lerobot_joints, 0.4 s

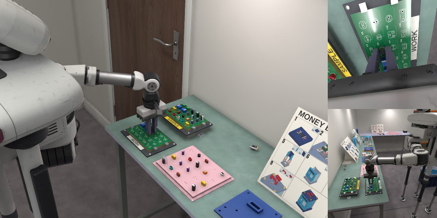R joints -66 97 99 102 85 80 63, 728 135 36, 0 0 -100, -99 14 0, 16. Torso joints 601. Base. Camera -142 -839 953, 59 61 -53, 72 -69 1
{"j1.pos": -65.8, "j2.pos": 97.2, "j3.pos": 99.0, "j4.pos": 102.1, "j5.pos": 84.6, "j6.pos": 79.7, "j7.pos": 63.0, "grip.pos": 14, "t1.pos": 600.6, "forward.pos": 0.0, "left.pos": 0.0, "turn_left.pos": 0.0}

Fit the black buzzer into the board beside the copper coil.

{"j1.pos": -63.6, "j2.pos": 99.1, "j3.pos": 97.5, "j4.pos": 102.6, "j5.pos": 82.5, "j6.pos": 80.6, "j7.pos": 51.8, "grip.pos": 20, "t1.pos": 600.6, "forward.pos": -0.1, "left.pos": -0.1, "turn_left.pos": 0.0}
